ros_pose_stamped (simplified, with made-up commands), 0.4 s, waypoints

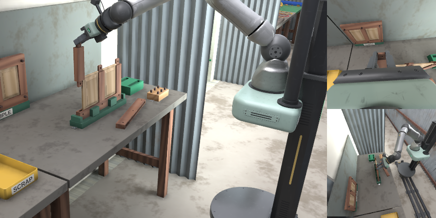R 707 384 357, 82 0 -57, 0 -100 0, 23. Base. Camera -182 1504 690, 39 -83 -39, -89 -44 6
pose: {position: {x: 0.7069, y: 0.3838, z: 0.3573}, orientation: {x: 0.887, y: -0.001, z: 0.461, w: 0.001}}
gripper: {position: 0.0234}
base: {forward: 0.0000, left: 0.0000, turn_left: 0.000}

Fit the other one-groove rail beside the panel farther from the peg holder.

pose: {position: {x: 0.7059, y: 0.3830, z: 0.2770}, orientation: {x: 0.887, y: -0.001, z: 0.461, w: 0.001}}
gripper: {position: 0.0000}
base: {forward: 0.0000, left: 0.0002, turn_left: 0.000}
